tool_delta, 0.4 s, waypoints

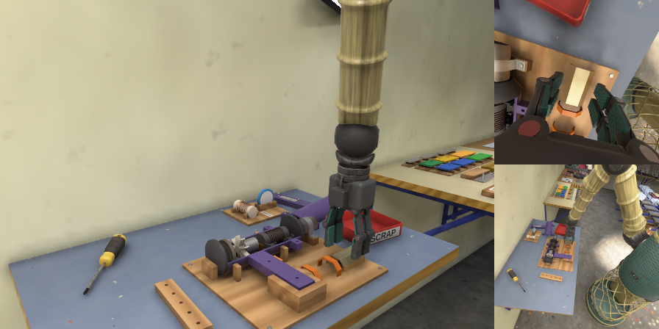R 218 363 741, -1 100 1, 63 1 -78, 57. Base. Camera 411, 0 25 97, 100 -1 0

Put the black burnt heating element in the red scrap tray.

R480467448500513500488 B500500500
